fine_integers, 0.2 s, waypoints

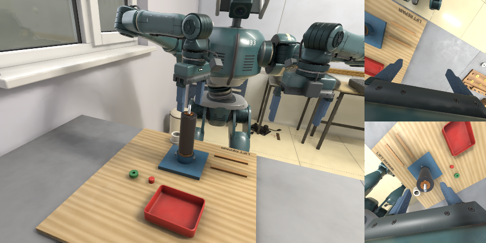R 476 -160 230, 0 0 -100, 82 -58 0, 74. L 510 132 230, 0 0 -100, 0 100 0, 110. Base. Camera 1045 -143 456, -89 -6 -45, -10 99 7
47648,-15951,23018,27872,14447,-102,7402,51036,13214,23016,-6,31414,0,11000,0,0,0

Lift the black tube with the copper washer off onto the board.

47644,-15952,19118,27892,14387,-49,6302,51042,13219,22998,-5,31416,-1,11000,-20,-13,-2
